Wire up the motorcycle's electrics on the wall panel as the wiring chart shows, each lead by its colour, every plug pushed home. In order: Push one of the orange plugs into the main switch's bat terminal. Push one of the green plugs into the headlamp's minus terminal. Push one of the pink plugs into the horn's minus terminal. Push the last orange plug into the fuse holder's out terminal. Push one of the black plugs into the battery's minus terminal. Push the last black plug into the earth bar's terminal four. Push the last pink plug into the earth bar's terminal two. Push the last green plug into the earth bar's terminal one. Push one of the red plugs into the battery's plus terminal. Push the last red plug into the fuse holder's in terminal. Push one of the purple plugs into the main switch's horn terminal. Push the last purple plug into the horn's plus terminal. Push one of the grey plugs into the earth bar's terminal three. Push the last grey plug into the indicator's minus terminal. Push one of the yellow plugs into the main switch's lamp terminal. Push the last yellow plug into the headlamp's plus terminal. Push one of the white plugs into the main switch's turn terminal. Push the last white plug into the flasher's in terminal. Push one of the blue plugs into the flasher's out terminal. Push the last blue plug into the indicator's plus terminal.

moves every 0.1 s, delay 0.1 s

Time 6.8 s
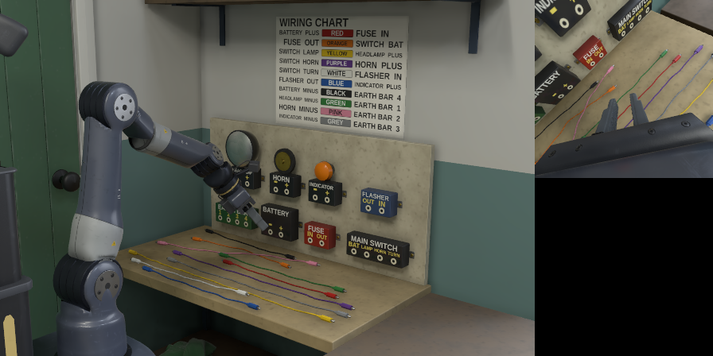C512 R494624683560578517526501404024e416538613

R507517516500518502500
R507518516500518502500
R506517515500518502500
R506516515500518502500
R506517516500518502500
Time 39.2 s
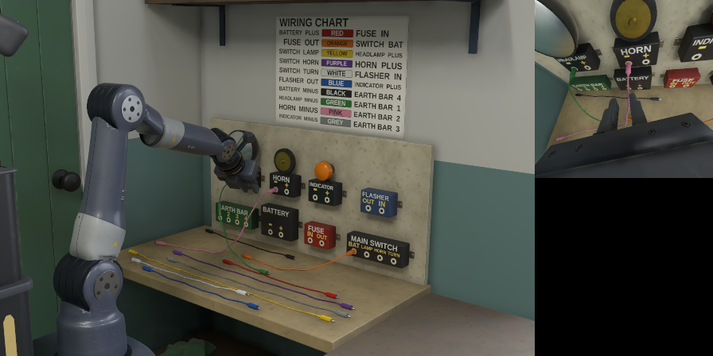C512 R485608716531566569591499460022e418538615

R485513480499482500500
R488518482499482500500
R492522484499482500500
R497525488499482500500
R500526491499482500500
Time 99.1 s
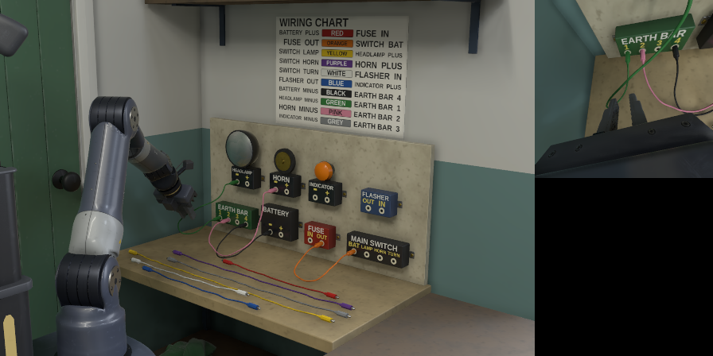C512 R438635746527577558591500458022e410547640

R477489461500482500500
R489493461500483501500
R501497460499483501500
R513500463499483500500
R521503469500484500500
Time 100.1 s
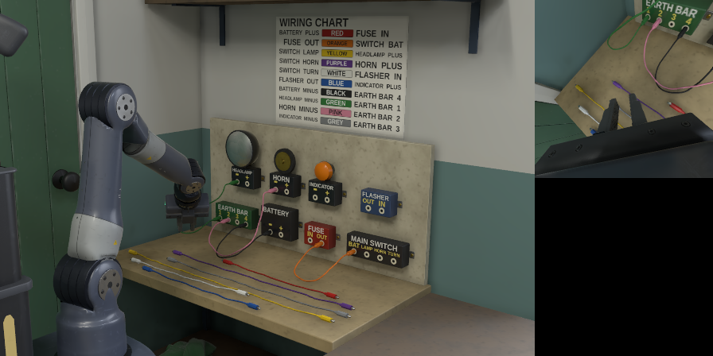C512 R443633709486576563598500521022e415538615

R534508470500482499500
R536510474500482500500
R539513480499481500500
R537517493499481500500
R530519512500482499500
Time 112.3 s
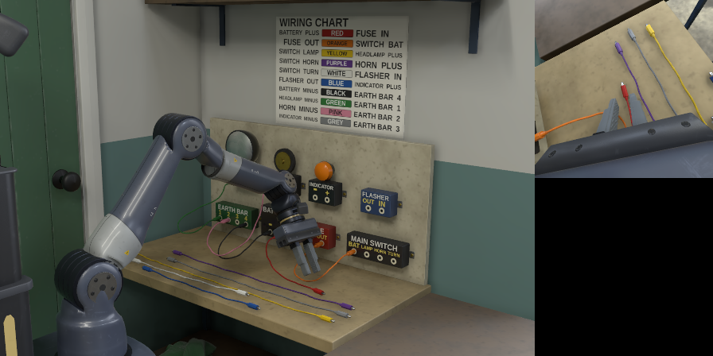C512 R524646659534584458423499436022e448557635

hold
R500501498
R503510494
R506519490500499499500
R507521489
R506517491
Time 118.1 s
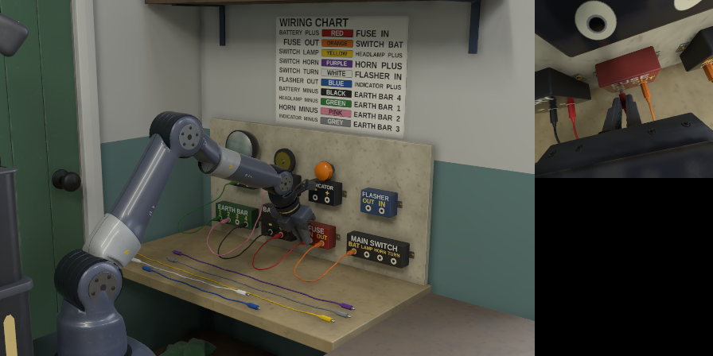C512 R523643711535584541576501435010e446556635

hold
hold
hold
R500499501
R498499499
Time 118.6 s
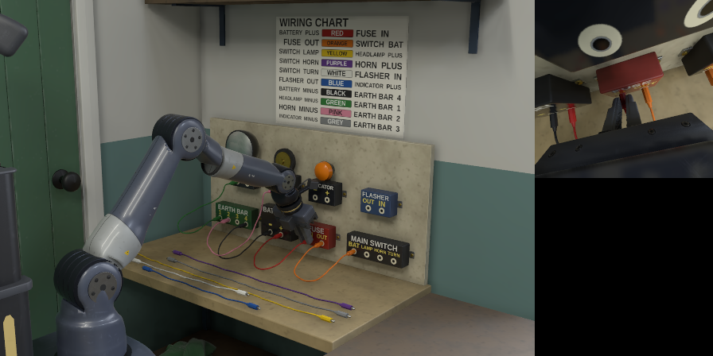C512 R524643712534585541576500435010e448558637

R498499498
hold
hold
R498499499500499500512
hold
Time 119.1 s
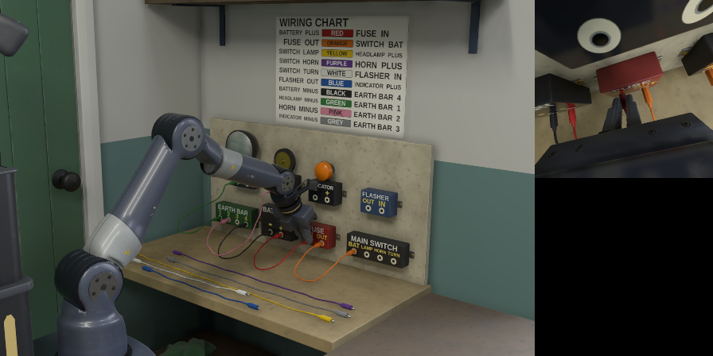C512 R524643712535584542576500435010e447557636

hold
hold
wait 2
R493491491
R486482482500501500500
R483476479500506500500
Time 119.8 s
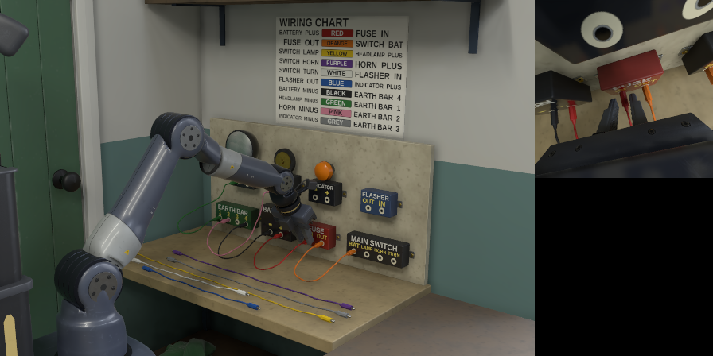C512 R522642711535584542576500435022e446556635

R485476479500511500500
R491479476500515500500
R498483470499517500500
R504489467499518501500
R508494465500518501500
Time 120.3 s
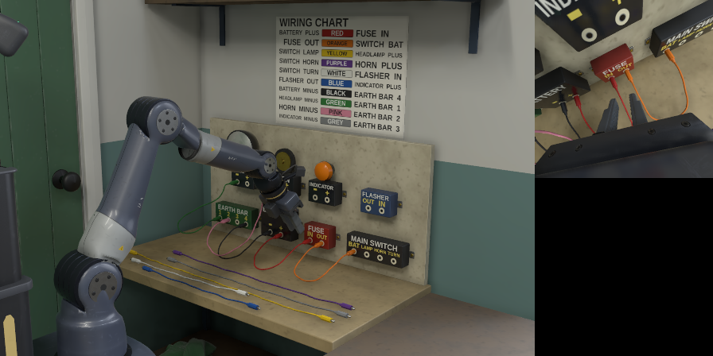C512 R517630698543584533561500420022e435546626

R511497465500518500500
R511499465500518500500
R511499465500518500500
R511500465499518500500
R512500465499518500500
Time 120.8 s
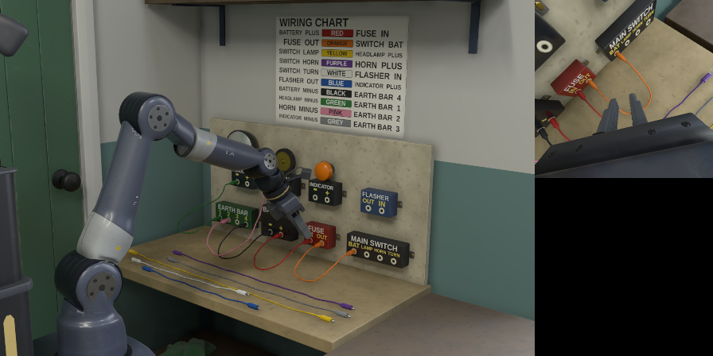C512 R522629679551584517530501405022e433544620

R511499465500518500500
R511499465500518500500
R511500465499518500500
R511500465499518500500
R510500466500518499500
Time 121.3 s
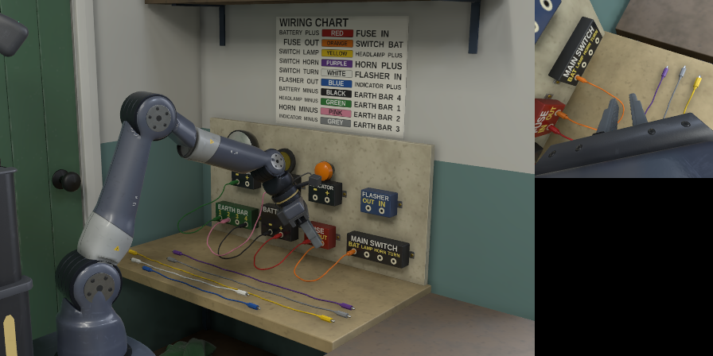C512 R529629660554584498495500400022e434543618

R510501466500518499500
R510504467500518500500
R511511470500518500500
R510518474499518500500
R507525482499518500500
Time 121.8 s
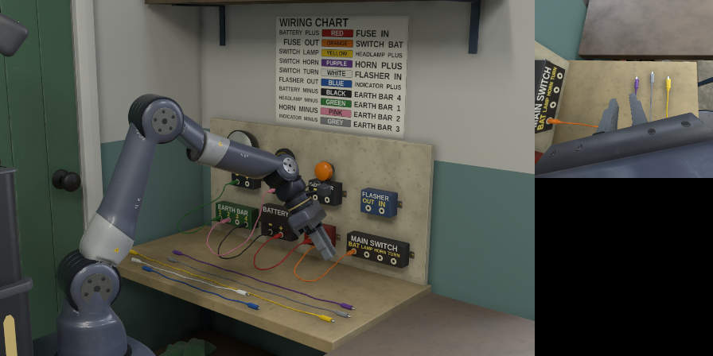C512 R535631642550584479462500408022e439545616

R506529489500517500500
R504528493500515500500
R502521495500512500500
R500511498500507500500
R500504499
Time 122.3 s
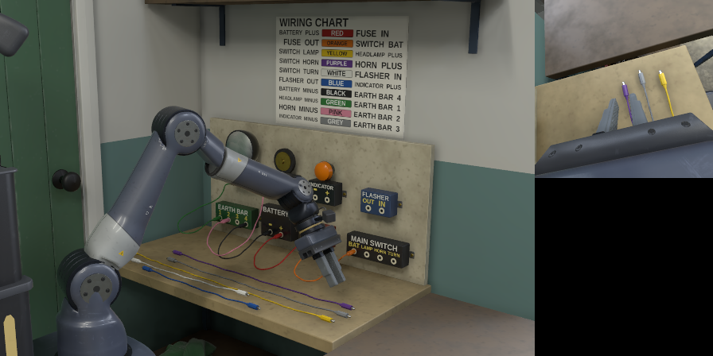C512 R538645636541584465436500423022e450552621

hold
hold
hold
R504510495500501499500
R508520491
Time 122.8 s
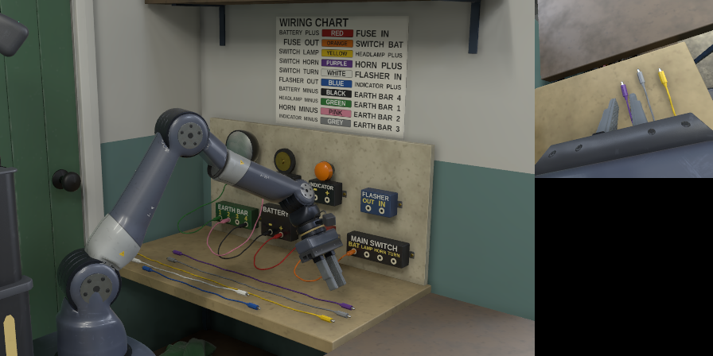C512 R538647635541584464434500424022e451553622

R509521490
R508517492
R505511495
R502505497
hold
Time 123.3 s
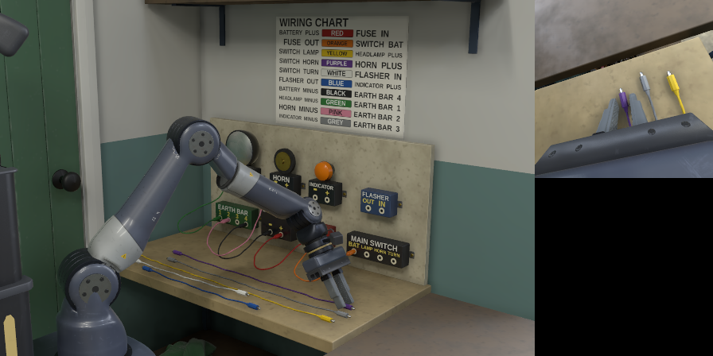C512 R542656631541584464434500425022e457557622

R499500499
R499500500500500500478
hold
hold
hold
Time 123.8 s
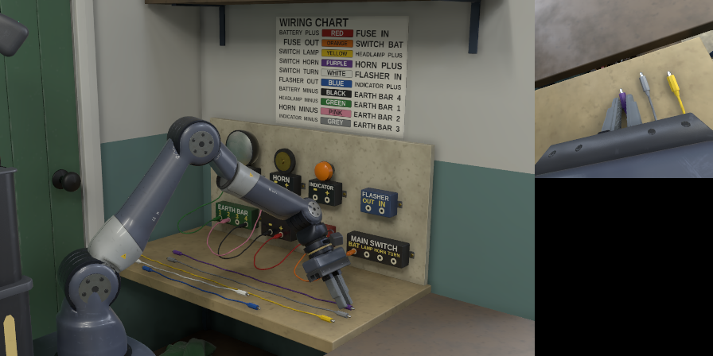C512 R542656631541584464434500425011e457557622

hold
hold
R498490503
R497481507500499500500
R500482511500492500500
R505489512500485500500
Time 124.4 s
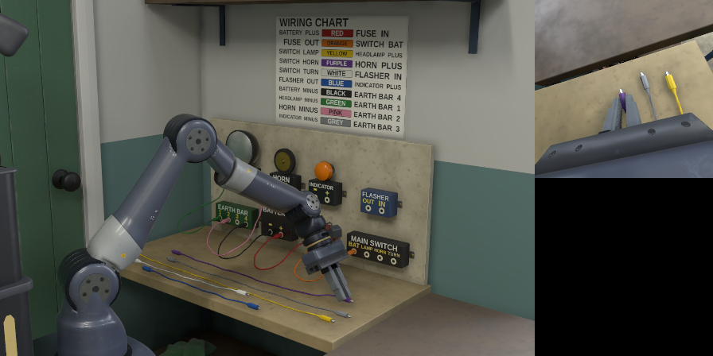C512 R542651633542584465436500424010e455556622

R507493513500482500500
R508495514500482500500
R508496514500482500500
R508495514501481500500
R507495514501482500500
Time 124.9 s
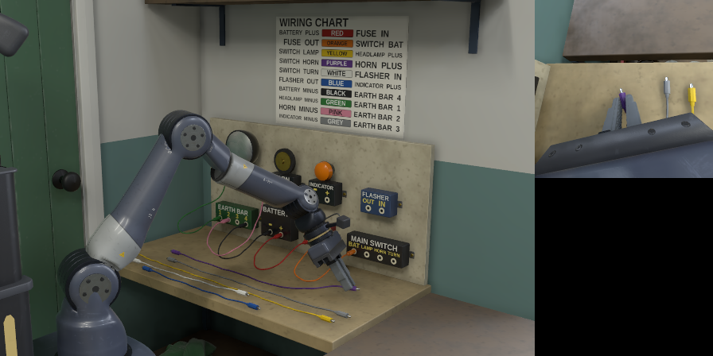C512 R546649641551584480465499406010e453554621

R507494514500482500500
R507495515500481499500
R508495515501481499500
R507495514501482500500
R507495514500482500500
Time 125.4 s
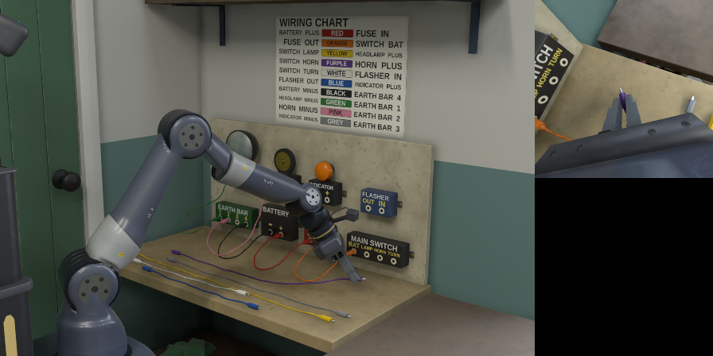C512 R550646649555584500499500400010e453553619

R507494514500481500500
R507495514500481500500
R507495515500481500500
R507496515500481500500
R506496514500481500500
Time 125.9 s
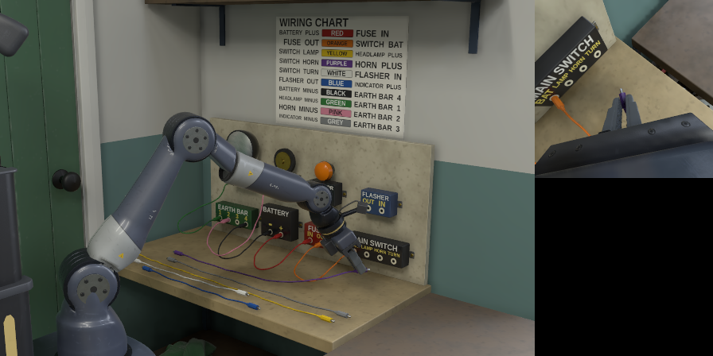C512 R554644658551584519534500406010e455555618

R506495514500481500500
R507496514500481500500
R507497513501482500500
R507498513501482499500
R508500514500482499500
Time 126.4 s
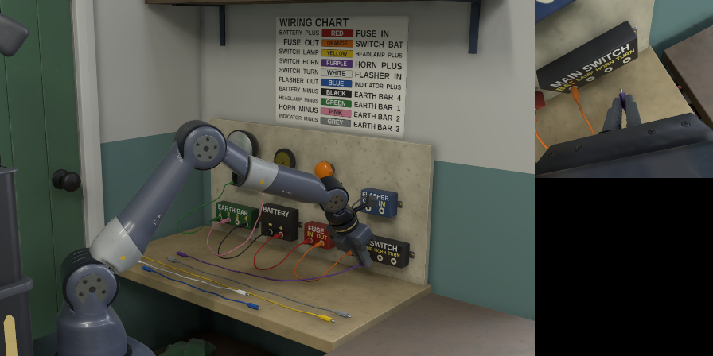C512 R558642666541584536565501424010e461559618

R509501513500487500500
R509501512500494500500
R506500507
R502499503
hold
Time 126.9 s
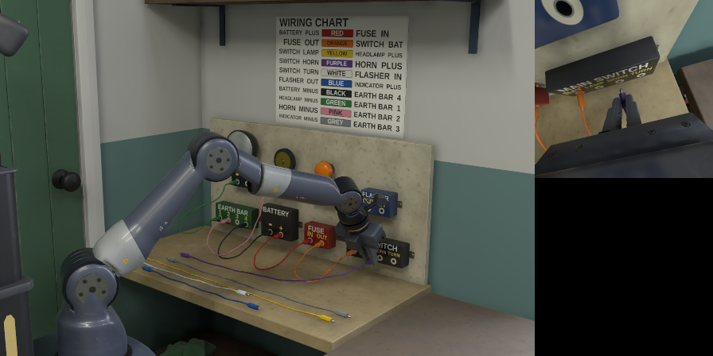C512 R562643672535584542576500435010e467565619

hold
hold
hold
R502500502
R506500506
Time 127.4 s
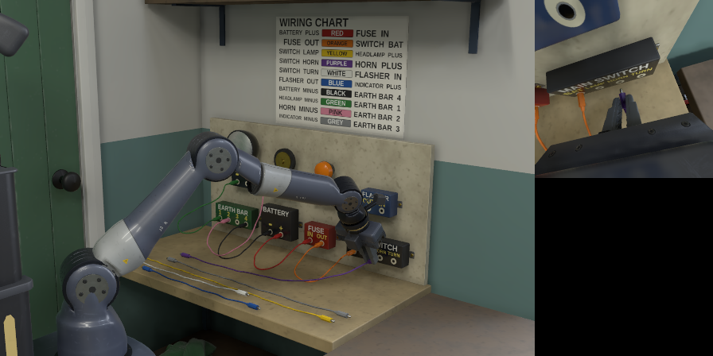C512 R562643672535584542576500435010e467565619

R507500507
R506499507
R506498508
R507499510
R507499509
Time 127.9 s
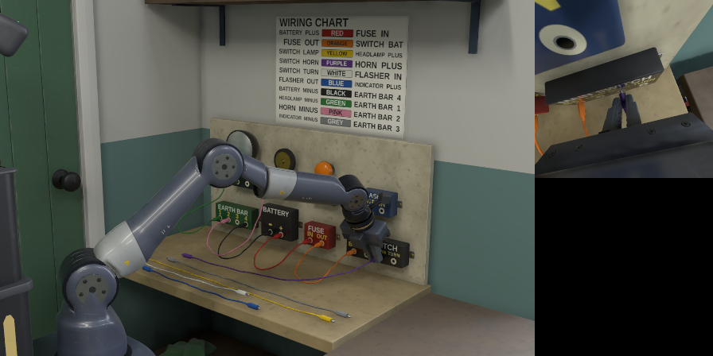C512 R566643675534585541576501435010e470569622

hold
hold
R501499501
R498499498
hold
hold
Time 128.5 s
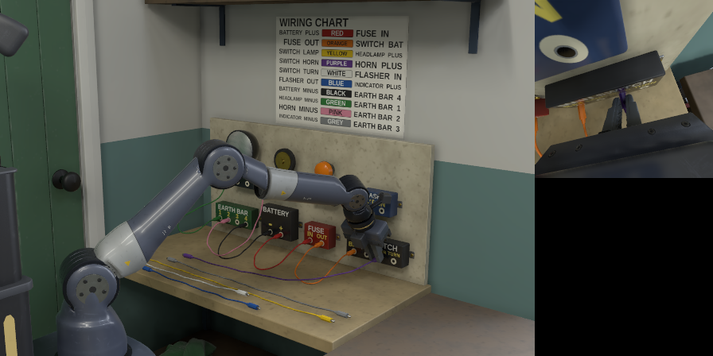C512 R566643676535584541576500435010e470570622

R498499499
hold
R498499499500500500512
hold
hold
R499499499
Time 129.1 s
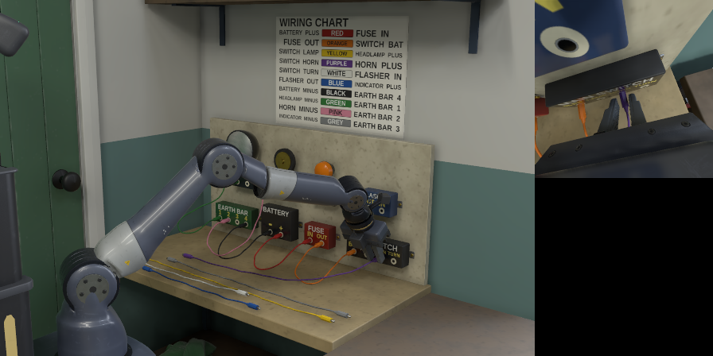C512 R566643676536584541576500435023e470569622

hold
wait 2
R492490491
R484480482500499500500
R478469475500494500500
R475465474500490500500
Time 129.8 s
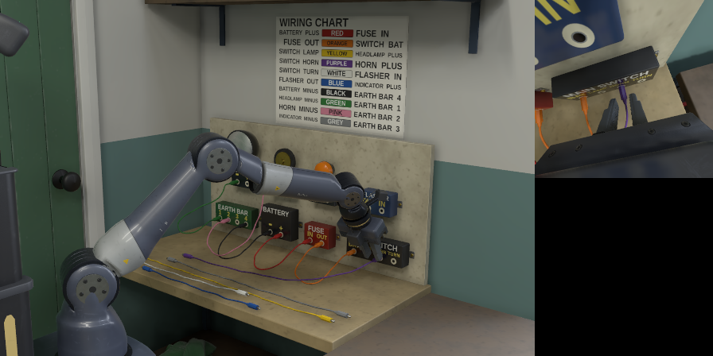C512 R561637670535584542577500436022e464561617

R470462477500487500500
R465464484500485501500
R457472498500484501500
R451483511500484501500
R449491521500484500500
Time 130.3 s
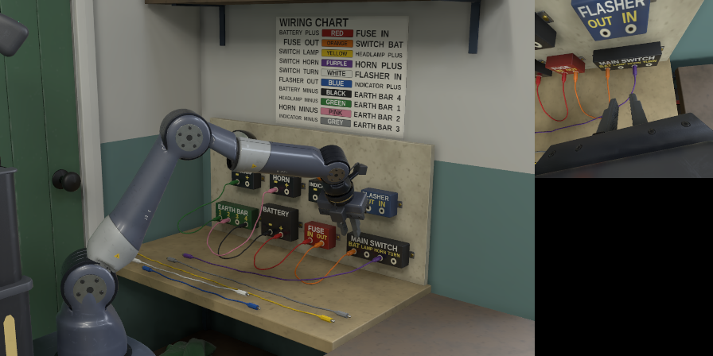C512 R545621663524584549590500456022e452551610

R450497526500484500500
R450500527500485501500
R451500527500485501500
R451499527500484500500
R452499527500484500500
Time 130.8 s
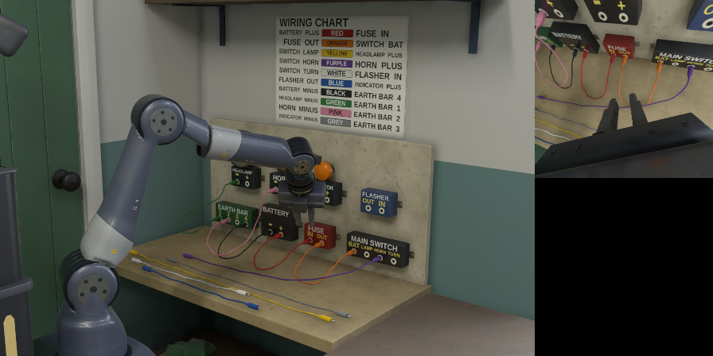C512 R517619676509584554599500483022e439544612

R451499527500485501500
R452500526500485501500
R451500526500485500500
R451500527500485500500
R451499527500484500500
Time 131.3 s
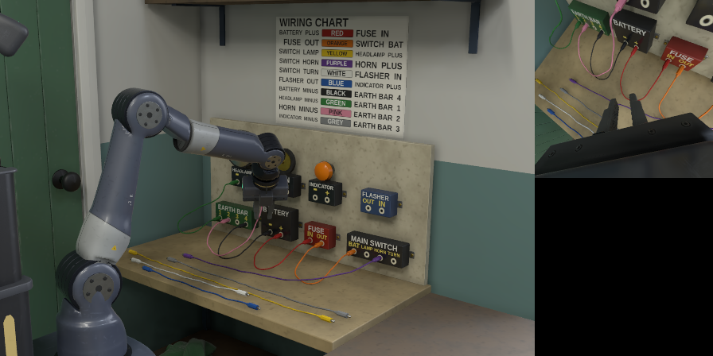C512 R491619691493584554599500512022e429541614

R452499526500484501500
R451499526500485501500
R451500526500485500500
R452503526501484500500
R454508525501484501500
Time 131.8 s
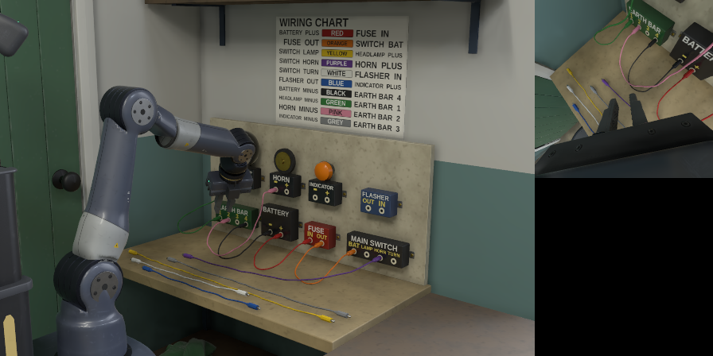C512 R464619706478584549591500541022e423540618

R463522520500485501500
R472537516500485500500
R484545509500486500500
R491547504500486501500
R496538502501489501500
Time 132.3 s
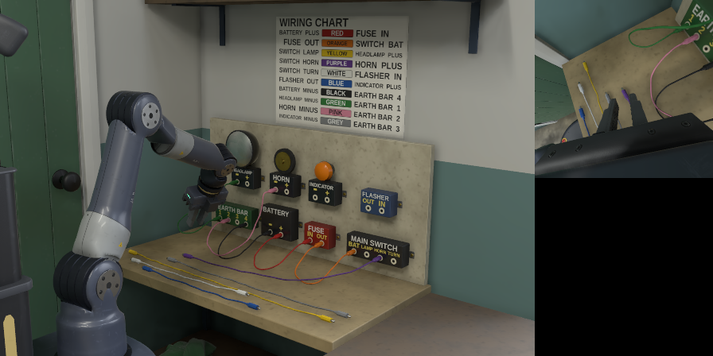C512 R445634716464584541576501565022e426545630

R498526501501492500500
R499512500
R499504500
hold
hold
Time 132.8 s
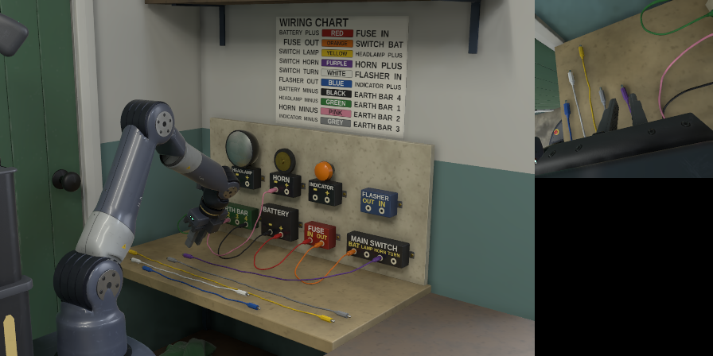C512 R444646717459583537567501574022e430550637

hold
R498510501500495500500
R495520504500490500500
R493521505500493500500
R493516505
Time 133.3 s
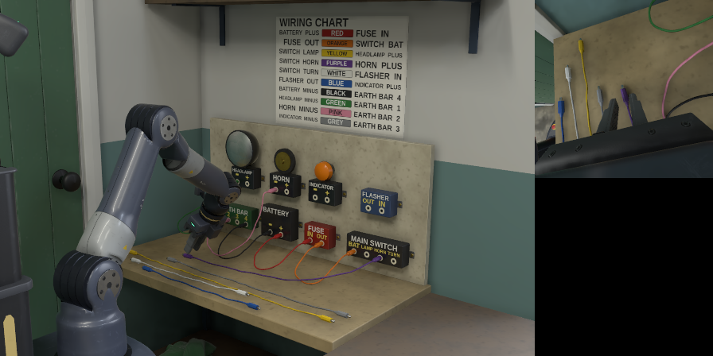C512 R442652719456584533560501580022e432552641

R495509503
R497505501
R499502500
hold
hold
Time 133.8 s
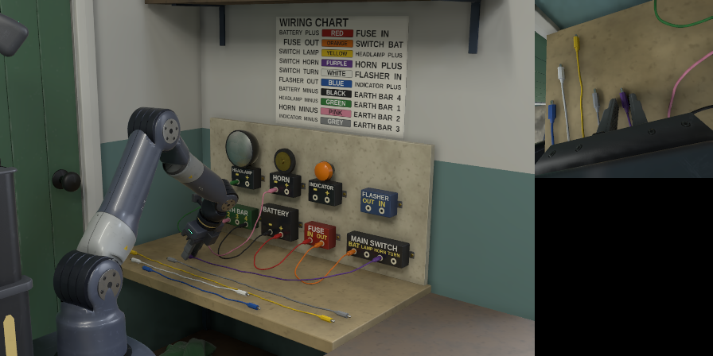C512 R441656720456584533560501580022e433555644

R500499499500500500478
hold
hold
hold
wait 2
R503486496
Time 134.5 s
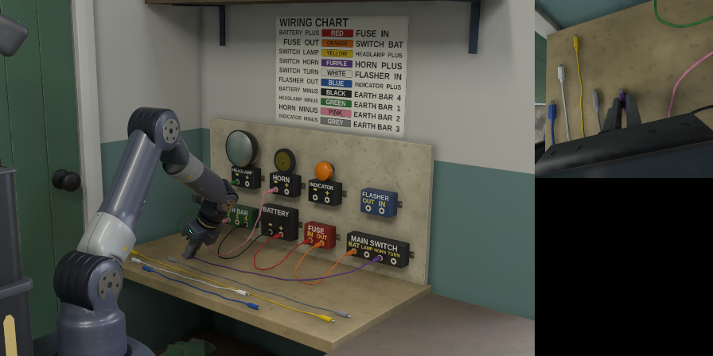C512 R441656720456584532560501580011e433555644

R506473492500503500500
R507466488500510500500
R506464486500516500500
R506462485500518500500
R507463484500519500500
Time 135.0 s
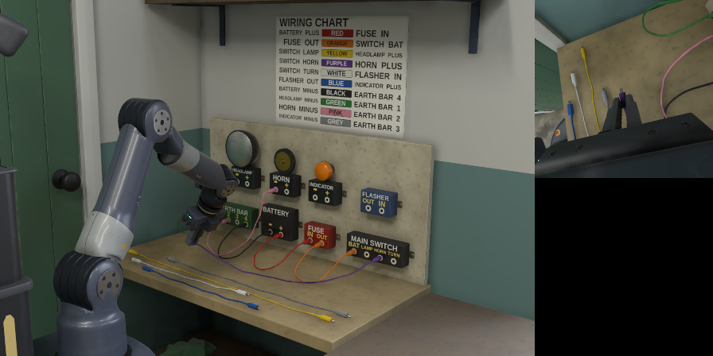C512 R443643716461584538570501571011e428547634

R510466483500519500500
R515468480500519500500
R519473479499518500500
R522475478500518500500
R526478477500518500500
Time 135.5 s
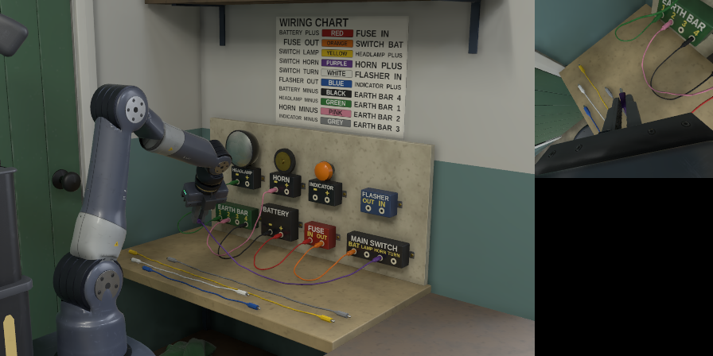C512 R450625706477584549591501541011e419539616

R528480477500519500500
R529483478499519500500
R532483480500519500500
R535485488500519499500
R536488498500519499500
